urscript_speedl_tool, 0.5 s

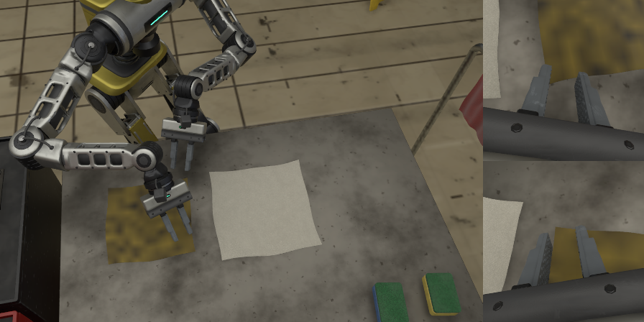R -127 1050 464, 36 71 -61, -86 0 -51, 28. L -143 1051 661, -11 71 -70, -99 0 16, 28. Camera 1986, 2 84 54, 100 -2 0

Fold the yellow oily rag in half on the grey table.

speedl(in_tool([-0.026, 0.003, 0.078, 0.00, 0.00, 0.00]), a=5) # right
rq_move(190) # right
speedl(in_tool([-0.024, 0.003, 0.079, 0.00, 0.00, 0.00]), a=5) # left
rq_move(190) # left
